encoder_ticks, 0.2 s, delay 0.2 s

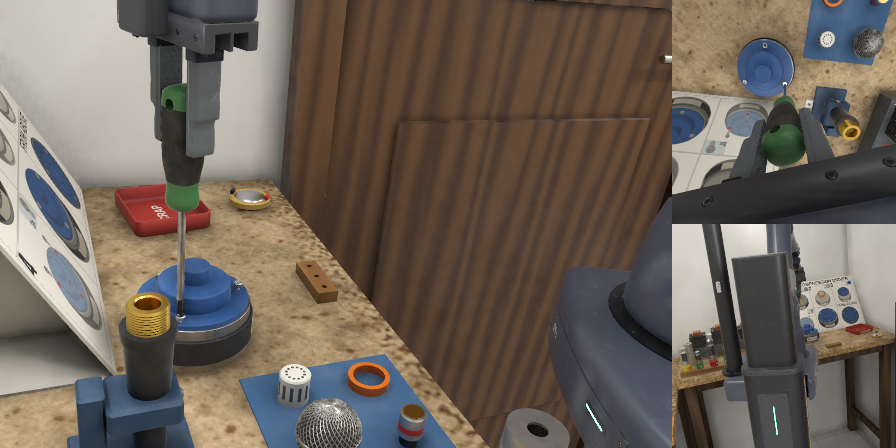R joints 0 30 82 0 68 132, 519 2 225, 0 0 -100, -74 67 0, 33. Torso joints 518. Camera 401 496 392, -1 -91 -42, -99 -3 11
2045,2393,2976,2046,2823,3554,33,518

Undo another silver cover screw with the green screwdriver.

2045,2399,2981,2045,2814,3580,23,518
